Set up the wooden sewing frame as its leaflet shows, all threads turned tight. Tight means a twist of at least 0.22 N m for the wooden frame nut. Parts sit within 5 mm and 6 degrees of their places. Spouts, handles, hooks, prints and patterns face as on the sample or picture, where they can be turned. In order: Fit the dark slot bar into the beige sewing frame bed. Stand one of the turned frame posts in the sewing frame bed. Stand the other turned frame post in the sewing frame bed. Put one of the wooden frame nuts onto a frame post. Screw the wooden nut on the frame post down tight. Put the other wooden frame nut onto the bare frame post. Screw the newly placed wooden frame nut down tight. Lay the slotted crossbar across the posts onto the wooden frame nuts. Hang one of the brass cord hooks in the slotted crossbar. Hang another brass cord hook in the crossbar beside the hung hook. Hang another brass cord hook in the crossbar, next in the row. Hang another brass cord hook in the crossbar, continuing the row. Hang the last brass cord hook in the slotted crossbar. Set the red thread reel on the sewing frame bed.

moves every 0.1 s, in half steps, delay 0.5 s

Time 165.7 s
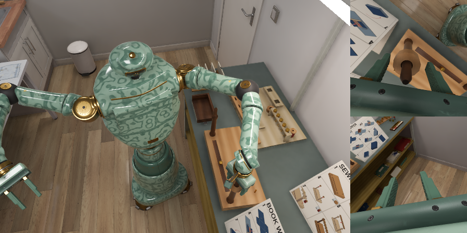C552 R370698316564553445434501425047e321667418 L553739343497600497427500569072e566673415

L500498500501464502500
L501500502
hold
hold
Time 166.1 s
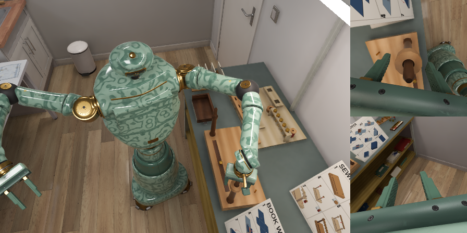C552 R371698316564553445434501425047e321667418 L553739343498600497401498510072e566672416

hold
hold
L503500503 B500500498
L507500508500498500500 B500500495
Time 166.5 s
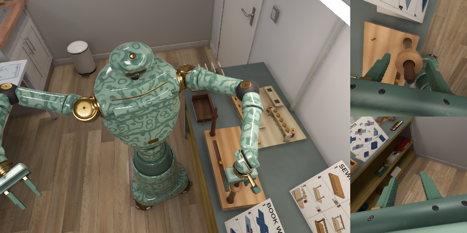C552 R371698316564553445434501425047e321668418 L553739343498600497401497485072e566673416

L514498514500496500500 B500500491
L521498520500494500500 B500500487
L523500526500494500500 B500500484
L526500529500494500500 B500500482
